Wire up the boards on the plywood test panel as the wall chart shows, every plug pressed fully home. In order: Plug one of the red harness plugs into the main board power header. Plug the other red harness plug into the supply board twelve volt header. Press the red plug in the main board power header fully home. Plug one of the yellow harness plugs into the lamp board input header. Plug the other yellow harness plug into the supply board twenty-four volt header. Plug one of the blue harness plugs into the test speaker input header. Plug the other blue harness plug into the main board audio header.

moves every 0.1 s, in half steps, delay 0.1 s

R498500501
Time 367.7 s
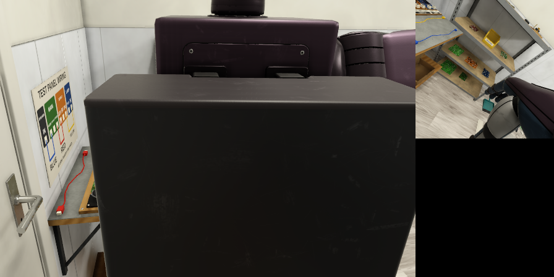C522 R596578426500600500496500600081t513490603i518589604m503590605r489590602l476588586e627511347

Rm500499500
Ri498500500m500484499r500491501l500498501
Ri496500500m500463488r500464495l502480506
Ri496500500m501452468r502446473l505455497
Ri497500500m502463463r502455456l506448474
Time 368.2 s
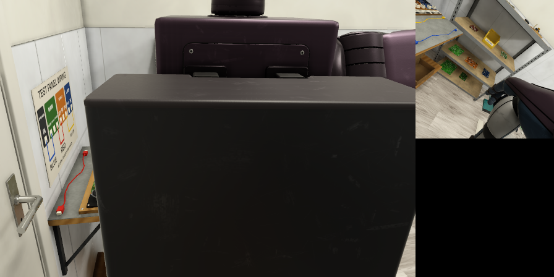C522 R596578426500600500496500600074t513490603i515589604m503563600r489567602l477577590e627511347

Rm502483472l504465460
Rr501496480
Rm500498494l500499486
Rm500500496r500500498l501500498
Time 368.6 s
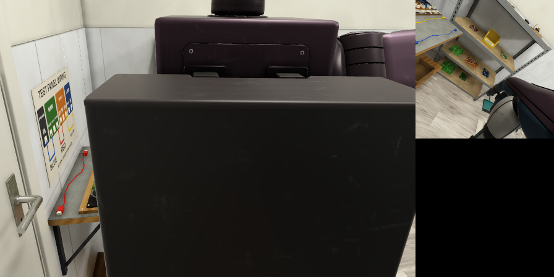C522 R596578426500600500496500600061t513489603i513589604m505537566r492533560l482532553e627511347

R498500505500502500500r500501496l500501498
R502500521502506499500r500501497
R506502547507516501500e503512533
R509504581513526505500r500500499e502524558
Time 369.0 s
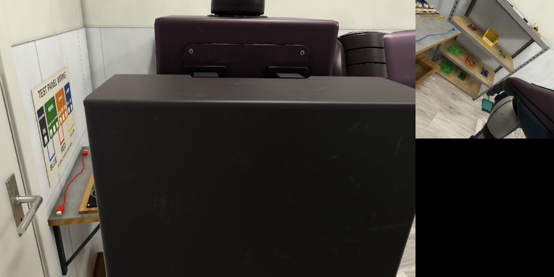C522 R596578428500600501499499600061t513489603i513589604m505537563r492534556l482533551e627512348

R507508607520538511500e500542574
R504510626527548517500e495560584
R505516628532558526500e485576580
R508524620536566535500e479594569
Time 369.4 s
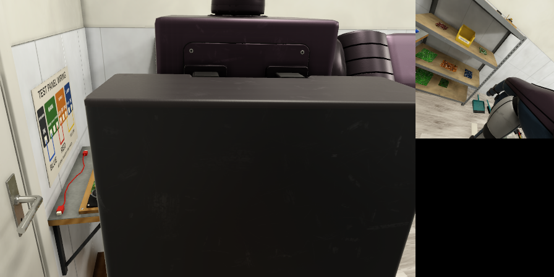C522 R598580451492598516527486595061t513489603i513589604m505537563r492534556l482533550e627520362

R518536601537570543500e473606550
R530542574535570542500e469602530
R537546548529566538500e467592515
R536542524523554530500e472572505
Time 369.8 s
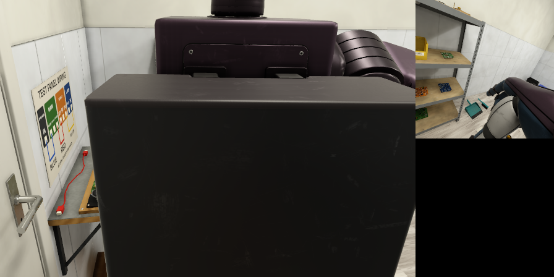C522 R602587471480587545572482567061t513489603i513589604m505537563r492534556l482533550e622539373

R525532509516538519500e480550499
R512516502508518510500e490526497
R502504499503506503500
hold
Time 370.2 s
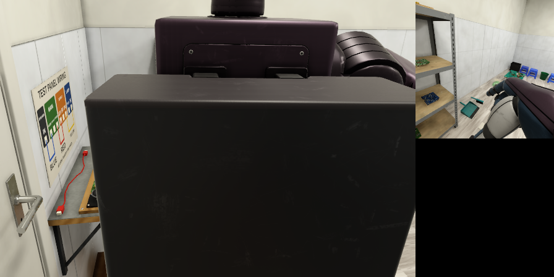C522 R607592473480580557587487548061t513489603i513589604m505537563r492534556l482533550e618550374

hold
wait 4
R496498500
B500498503
R497498499 B500495507
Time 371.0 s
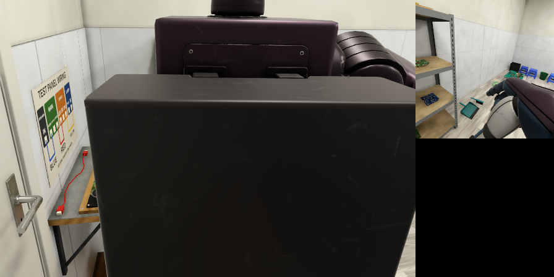C522 R607592473481580557587487548061t513489603i513589604m505537563r492534556l482533550e618550374

B500491512
B500488516
B499485521
B499481526
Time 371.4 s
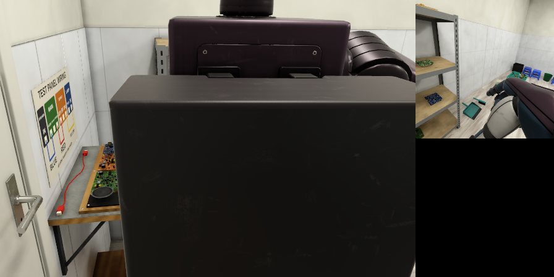C522 R605592477479580557585487551061t513489603i513589604m505537563r492534556l482533550e620550377

B499478531
B500475535
B500472539
B500468544
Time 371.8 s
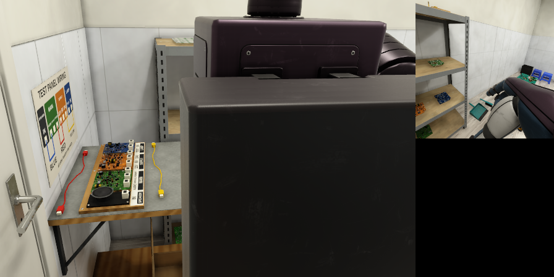C522 R601592485473580554580487559061t513489603i513589604m505537563r492534556l482533550e624550387

B500465548
B500462552
B500460556
B500458559
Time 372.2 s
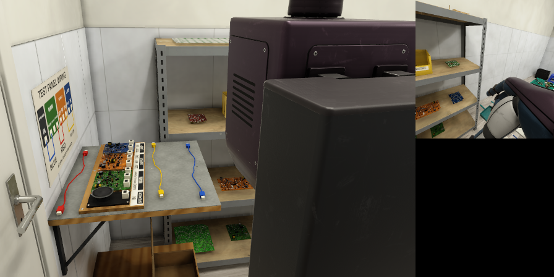C522 R593592498466580550571487570061t513489603i513589604m505537563r492534556l482533550e630550403

B501455563
B501452566
B501450569
B501448572
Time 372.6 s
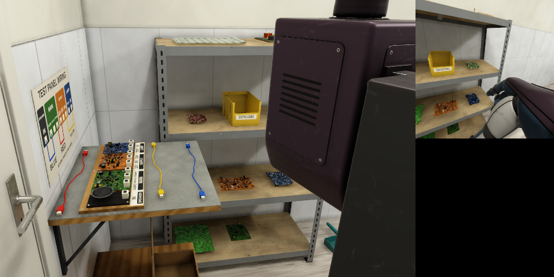C522 R581592512457580543556487581061t513489603i513589604m505537563r492534556l482533550e635550425

B501446576
R497500499 B501444578
B502441582
B502440583
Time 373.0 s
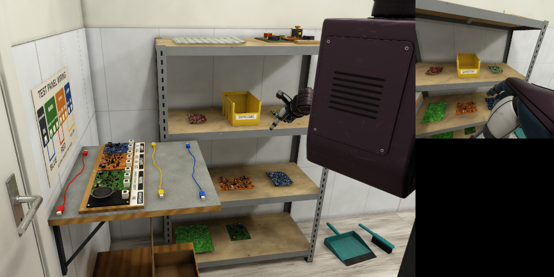C522 R562592525449580532537487592061t513489603i513589604m505537563r492534556l482533550e634550452

B502440583
B502439585
B502438587
B502436589
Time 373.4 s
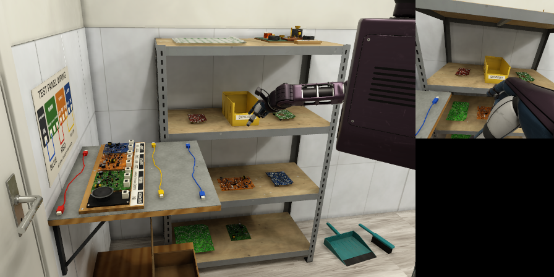C522 R539592535442580519513487598061t513489603i513589604m505537563r492534556l482533550e627550482

B502436589
B502436589
B503435590
B503435590
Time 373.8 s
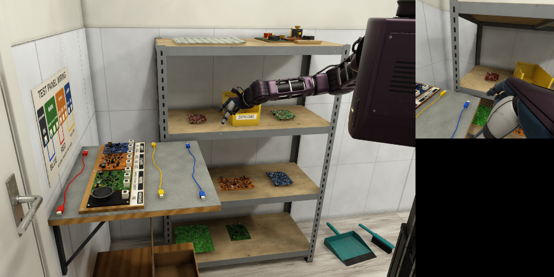C522 R513592539440580503487487598061t513489603i513589604m505537563r492534556l482533550e612550510

B502436589
B502436590
B502437588
B502436589
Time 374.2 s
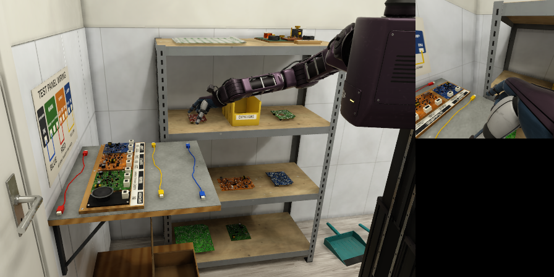C522 R486592536441580487462487592061t513489603i513589604m505537563r492534556l482533550e589550534

B502437587
B502439585
B502440584
B502442581
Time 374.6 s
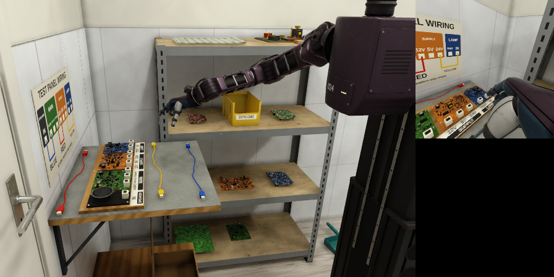C522 R462592527446580473440487579061t513489603i513589604m505537563r492534556l482533550e562550550

B502442580
B501444577
B501448573
B501449571
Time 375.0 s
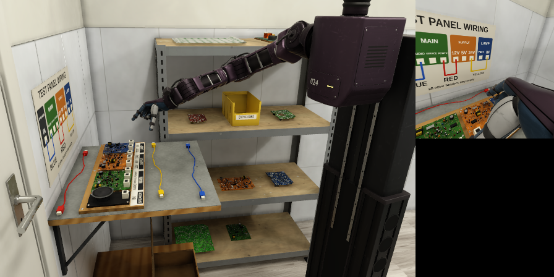C522 R443592513454580461424487563061t513489603i513589604m505537563r492534556l482533550e535550559

B501452567
B501454564
B501456561
B500459558
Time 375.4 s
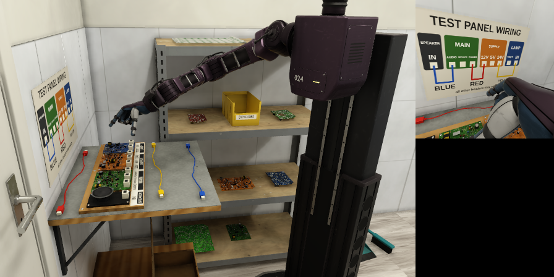C522 R429592498462580453413487547061t513489603i513589604m505537563r492534556l482533550e510550561

B500461554
B500464549
B500467546
B499470542
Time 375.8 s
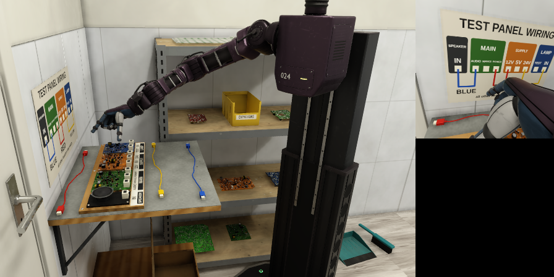C522 R421592485470580448407487533061t513489603i513589604m505537563r492534556l482533550e490550560

B499474537
B500477532
B500480528
B500483523
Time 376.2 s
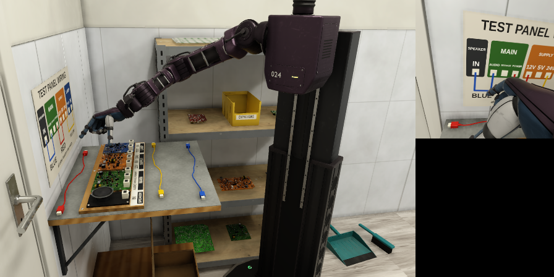C522 R416592475476580445404487523061t513489603i513589604m505537563r492534556l482533550e476550556

B499486520
B499490514
B500493509
B500497504
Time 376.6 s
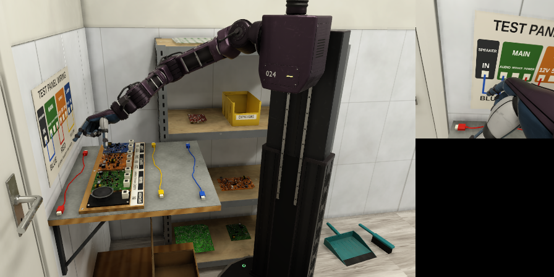C522 R414592470479580444403487518061t513489603i513589604m505537563r492534556l482533550e469550554

hold
hold
hold
hold
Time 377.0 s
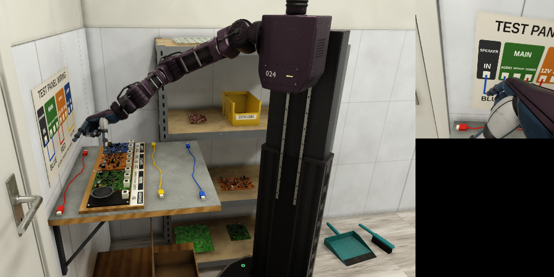C522 R415592470479580443402487518061t513489603i513589604m505537563r492534556l482533550e468550554

hold
R502506499e500506500
R504518498e500520500
R504536498e500536500
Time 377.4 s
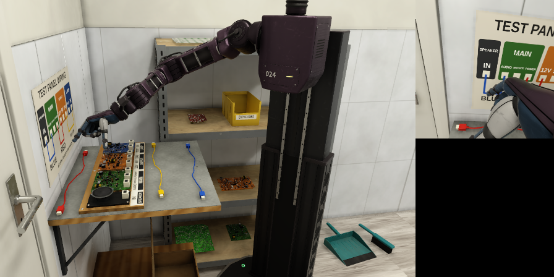C522 R414593470479580443402487518061t513489603i513589604m505537563r492534556l482533550e468550554

R502550499e502546499
R502552499e502548499
R502546499e500544500
R502542499e500544500
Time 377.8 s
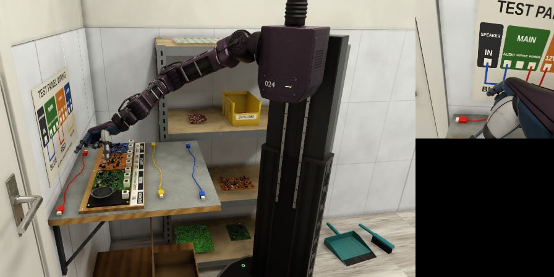C522 R415603470479580443402487518061t513489603i513589604m505537563r492534556l482533550e469559554

R502536499e498540501
R502524499e497532503
hold
hold
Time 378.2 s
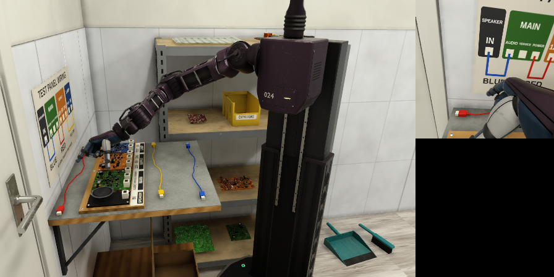C522 R414609470479580443403487518061t513489603i513589604m505537563r492534556l482533550e468567554

hold
hold
hold
R499504498t500505501i500495501
R494508496t500512501i500489501
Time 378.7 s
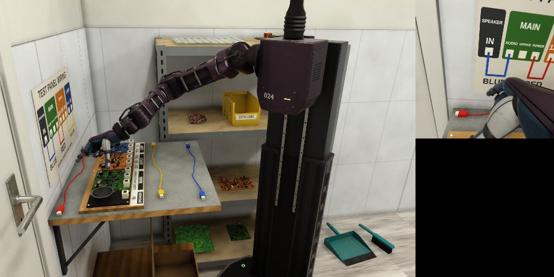C522 R415609470479580443402487518061t513489603i513589604m505537563r492534556l482533550e468568554

R491512493t500512501i500486501
R485516491t500513500i500487500
R483520490500498500500t500512500i500487500
R480524489t500512500i500487500
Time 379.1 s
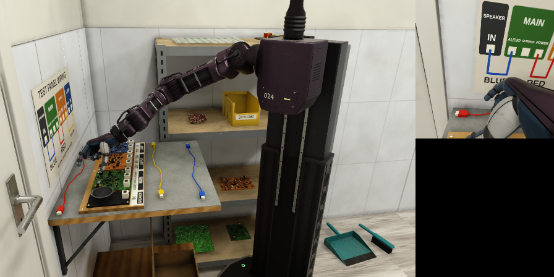C522 R412612469479580443402487518041t513502605i513575605m505537563r492534556l482533550e469570552

R478526489t500505500i500495500
R478524489t501513499i501489499m500500499r500500499l500500499
R478524489t500502500i500497500r500499500
R478526489500498500500t500503500r500500501
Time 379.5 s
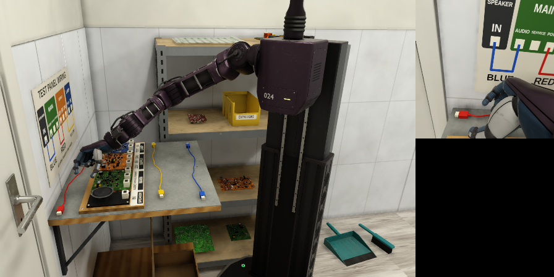C522 R408617466480580443402487517025t513513604i513563605m505537563r492534555l482533550e469573548

R478524488t500507499i500493499r500501500
R478524489t502524493i503477492m500500498r500500498l501500499
R478524489t500506499i500494499m500499500r500500499l501500500
R478526489501498502500t499494501i498508502m500500501r500500501
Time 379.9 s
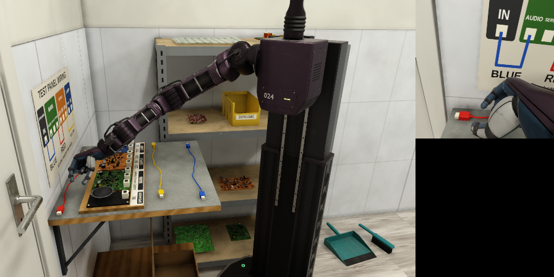C522 R403622464481580443402487516008t513524603i514552604m505537561r492534555l482533549e469576542

R479526487r500500501l500500501
R478524489
R481520490500500500500
R486518493i500501500
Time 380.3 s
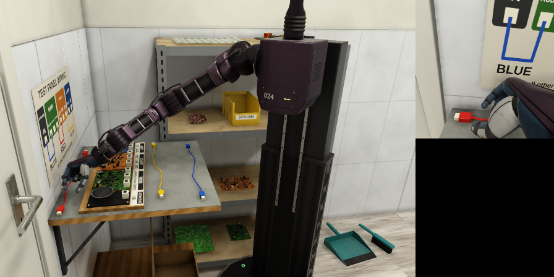C522 R398628462481580443402487515017t512519604i512559605m505537562r492534555l482533550e470579535

R491512495
R494508496
hold
R499500498
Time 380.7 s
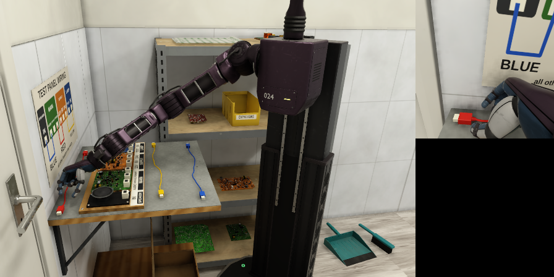C522 R395631461481580443402487514018t512518604i513560606m505537562r492534555l482533550e470579530

hold
hold
hold
R502504495
R500508489
